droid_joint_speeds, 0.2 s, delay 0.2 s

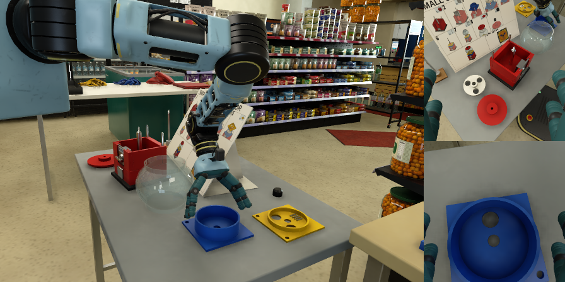R joints 87 40 -127 102 -100 89 92, 358 -301 60, -26 -53 -81, -90 44 1, 112, tips 19 -71 128, 19 71 128, -19 71 129, -19 -70 128. L joints -12 52 55 125 -67 102 -124, 345 332 388, 38 -67 -63, -87 -49 0, 112, tips 19 66 131, 19 -66 131, -19 -66 131, -19 66 131. Torso joints 706. Base. Camera -136 -734 432, 70 65 -30, 69 -72 3

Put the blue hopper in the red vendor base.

[-0.14, 0.04, 0.09, -0.04, -0.11, 0.01, -0.02, 0.00, 0.000, 0.000, 0.000, 0.000, 0.000, 0.000, 0.000, 0.000, 0.000, 0.000, 0.000, 0.000, 0.00, 0.00, 0.00, 0.00, 0.00, 0.00, 0.00, 0.00, 0.000, 0.000, 0.000, 0.000, 0.000, 0.000, 0.000, 0.000, 0.000, 0.000, 0.000, 0.000, 0.002, 0.000, 0.000, 0.00]
